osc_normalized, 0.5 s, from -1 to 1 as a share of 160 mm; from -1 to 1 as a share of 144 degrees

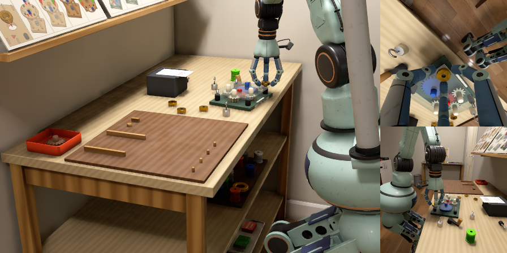R 232 -321 59, -1 0 -100, -19 98 0, 36, tips 0 -26 146, 23 13 146, -22 13 147. Base. Camera -100 1387 554, 32 -88 -36, -94 -33 -1

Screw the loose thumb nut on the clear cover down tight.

[0.000, 0.000, 0.000, 0.000, 0.000, -0.001, 0.65, 0.000, 0.038, 0.000, -0.024, -0.012, 0.000, 0.026, -0.014, 0.001, 0.000, 0.000, 0.000]
